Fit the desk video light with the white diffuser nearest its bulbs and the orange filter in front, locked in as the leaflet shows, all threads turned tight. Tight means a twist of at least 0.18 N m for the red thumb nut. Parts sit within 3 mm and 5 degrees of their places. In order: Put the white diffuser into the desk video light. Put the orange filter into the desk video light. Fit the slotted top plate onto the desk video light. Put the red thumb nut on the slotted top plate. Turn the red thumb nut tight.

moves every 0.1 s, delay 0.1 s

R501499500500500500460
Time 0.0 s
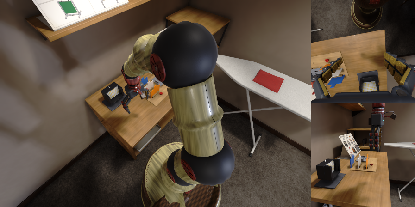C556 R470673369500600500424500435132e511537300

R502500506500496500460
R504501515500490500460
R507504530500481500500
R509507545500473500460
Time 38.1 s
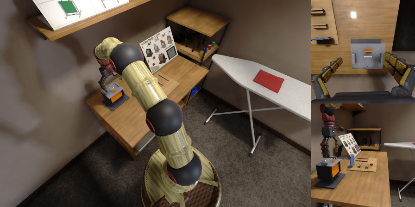C556 R423687423500600501437501422132e478572345

R567506511500488500500
R566510510500489499460
R565513510500489499460
R565515509500489499460
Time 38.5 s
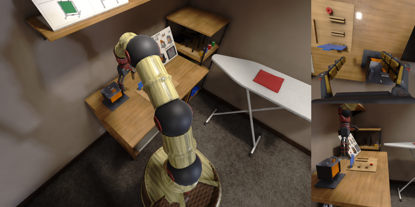C556 R450690428499600500452499412112e490567346

R565516509500489499460
R564517509500489499460
R563519509500488499460
R562522508501489499466
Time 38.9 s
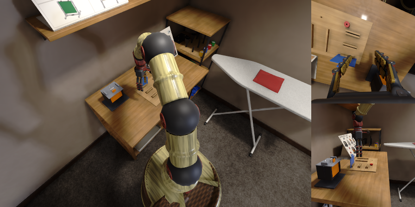C556 R476697432499600500467499406075e502567350

R560524508501489499500
R553524507501490499500
R545524506500492500500
R530523503500495499500
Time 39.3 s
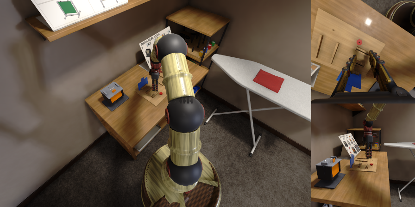C556 R501707436499600500482500402041e513572356

R517520502501497499500
R505516500
R501511499
R500505499
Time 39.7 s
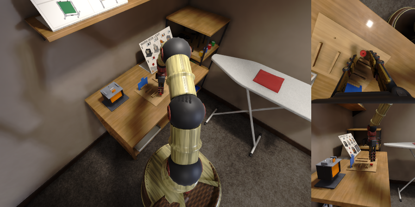C556 R509717437500600500488500401041e517577360

R500501498
hold
hold
hold
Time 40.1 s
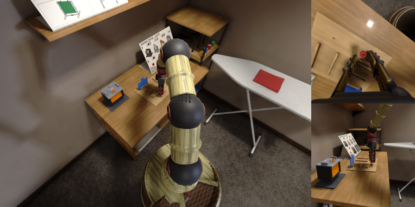C556 R509719437500600500488500401041e517578360

hold
hold
R499498499
R498498498
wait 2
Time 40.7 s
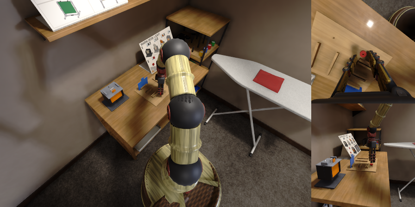C556 R509719437500600500487500401041e517578360

hold
R500508499500503500500
R500517498500506500475
R500522498500505500500
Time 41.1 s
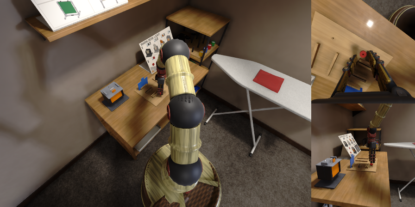C556 R509721438500600500485500401041e517579361

R500517499
R500509498
hold
hold
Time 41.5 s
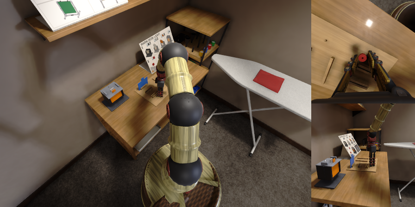C556 R509728437500600500482500402031e516584363

hold
hold
hold
hold
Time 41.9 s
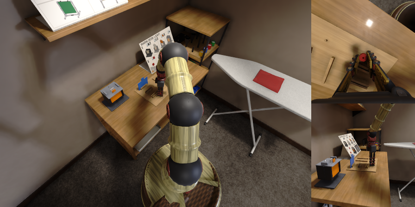C556 R509728437500600500482500402025e516584363

hold
R500491498
R497484495500499500500
R489478484500493500500
R479478471500487500500
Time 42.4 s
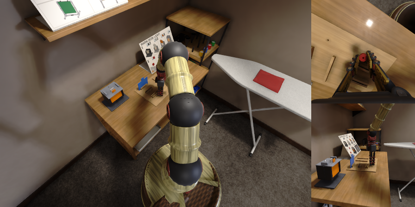C556 R509725437500600500482500402025e516582362

R467475463500480500500
R458472459499475500500
R453471460499472500500
R450471464499471500500
